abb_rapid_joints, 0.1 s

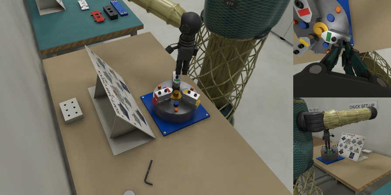R joints 96 38 71 132 83 76 152, 505 -47 169, 1 0 -100, -84 -54 -1, 11. Torso joints 795. Base. Camera 1197 246 832, -53 -37 -76, -58 81 1
MoveAbsJ [95.7,37.7,71.2,131.9,82.6,75.8,151.9], vmax, fine, tool0;
g_MoveTo 10.6;
Set_torso [794.8];
Set_base [0.0,0.0,0.0];

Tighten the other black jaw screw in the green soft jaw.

MoveAbsJ [96.5,38.1,70.3,132.7,82.6,75.0,136.4], vmax, fine, tool0;
g_MoveTo 25.6;
Set_torso [793.3];
Set_base [-0.1,0.0,0.0];
